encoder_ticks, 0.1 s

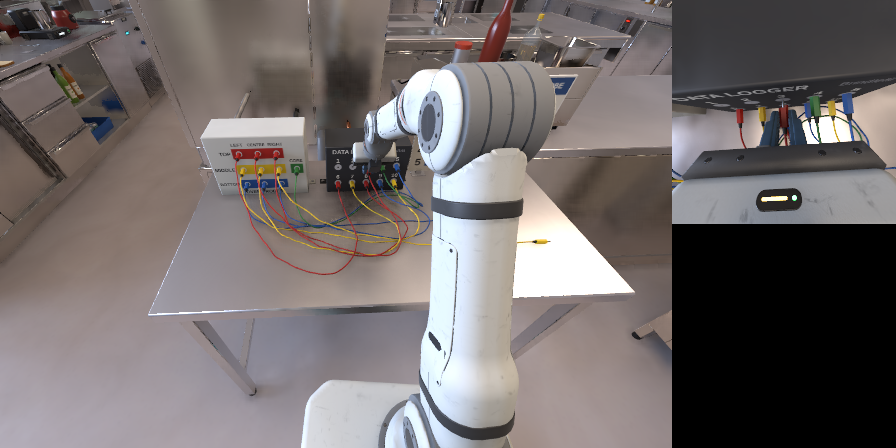R joints -9 26 96 -3 27 5, 710 92 109, 50 5 -86, 10 -100 0, 12. Torso joints 438. Base. Head 3 46. Camera 4 155 591, 70 4 -72, 5 -100 0
1951,2347,3145,2014,2353,2110,12,438,0,0,2048,2083,2568

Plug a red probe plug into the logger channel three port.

1951,2362,3121,2013,2360,2110,0,438,0,0,2048,2083,2568
